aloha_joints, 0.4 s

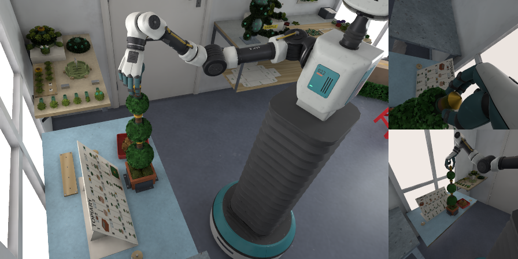R joints 69 32 57 47 -106 -46, 589 -441 565, 0 0 -100, 77 64 0, 24, tips 15 27 125, 24 65 126, 6 67 126, -9 40 66, -22 39 59. Torso joints 455. Base. Camera 1036 241 1197, -53 -46 -71, -73 68 11
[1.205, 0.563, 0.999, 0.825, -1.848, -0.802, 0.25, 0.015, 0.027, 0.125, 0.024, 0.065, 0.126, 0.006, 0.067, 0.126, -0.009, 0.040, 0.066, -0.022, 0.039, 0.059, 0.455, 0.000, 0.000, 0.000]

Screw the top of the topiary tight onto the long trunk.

[1.112, 0.577, 1.154, 0.801, -1.799, -0.596, 0.03, 0.018, 0.054, 0.115, 0.022, 0.050, 0.121, 0.006, 0.054, 0.121, -0.009, 0.040, 0.063, -0.021, 0.039, 0.056, 0.455, 0.000, 0.000, 0.000]
